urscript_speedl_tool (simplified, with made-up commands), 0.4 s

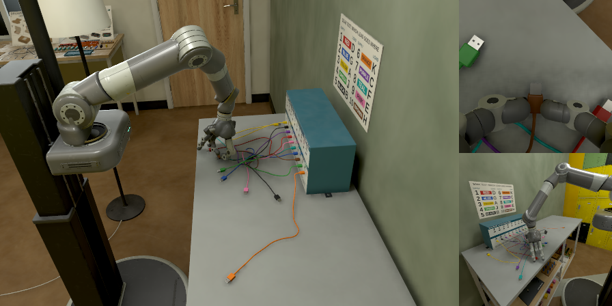R -88 876 1293, -16 98 -12, -66 -2 75, 10, tips 0 -18 158, 30 108 170, 0 15 160, -30 109 168. Base. Camera 893, -3 55 83, 100 5 0

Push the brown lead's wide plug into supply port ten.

speedl(in_tool([0.064, 0.028, 0.026, -0.08, 0.00, 0.32]), a=5)
rq_move(255)
set_thumb([0.000, 0.005, -0.002])
set_index([0.000, -0.013, 0.007])
set_middle([0.000, -0.003, -0.002])
set_ring([0.000, -0.019, 0.012])
set_base([0.000, 0.000, 0.000])
